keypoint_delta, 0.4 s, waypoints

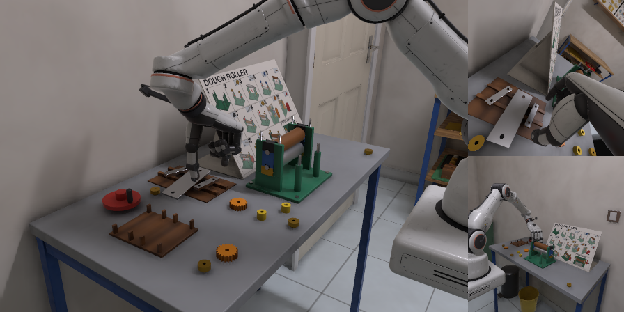R -57 423 965, -1 100 3, 65 -1 76, 58, tips 21 12 177, 21 121 178, 8 62 106, -14 57 94, -31 55 85. Base. Camera 496, 0 38 93, 100 -1 0

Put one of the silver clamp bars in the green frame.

R500502500499499501494501494t500500500i500500500m500500499r500500499l500500500 B500500500
